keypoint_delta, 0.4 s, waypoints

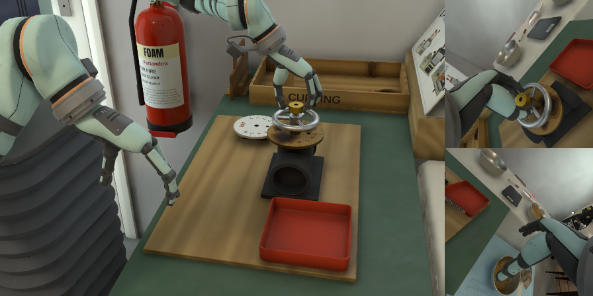R -125 363 526, 0 100 0, 93 0 -38, 81, tips 13 -10 103, 18 89 104, 3 90 105. L 118 420 858, 0 100 0, -94 0 33, 32, tips 13 -17 104, 19 -61 106, 3 -62 105. Base. Camera 599, -2 51 86, 100 5 0

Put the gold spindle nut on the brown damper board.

L501499502525501533473501465t499500500i499499500 B500500500
